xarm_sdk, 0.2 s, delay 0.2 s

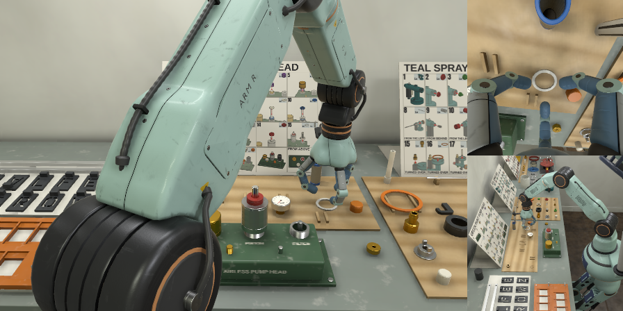R 467 -290 27, 0 -1 -100, -35 -94 0, 48, tips 0 -32 133, 28 16 133, -28 16 133. Base. Camera -276 -92 501, 89 2 -45, 2 -100 0
arm.set_servo_cartesian([467.4, -290.4, 26.9, 179.7, -0.2, -20.7])
arm.set_gripper_position(286)
arm.move_thumb(0.0, -31.9, 132.9)
arm.move_index(27.7, 16.0, 132.6)
arm.move_middle(-27.8, 15.8, 132.7)
base.move(0.0, 0.0, 0.0)

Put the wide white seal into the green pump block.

arm.set_servo_cartesian([467.8, -290.8, 9.6, 179.7, -0.3, -20.7])
arm.set_gripper_position(287)
arm.move_thumb(0.0, -31.8, 132.9)
arm.move_index(27.7, 16.1, 132.7)
arm.move_middle(-27.8, 16.6, 133.0)
